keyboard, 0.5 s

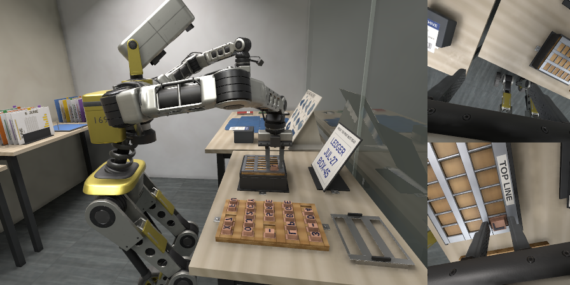R 196 334 821, 0 100 0, 98 0 -19, 33. L 132 116 1173, 0 100 0, 3 0 -100, 110. Base. Camera 1183, -2 28 96, 100 5 0

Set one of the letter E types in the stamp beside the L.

R> a21 r7 s63
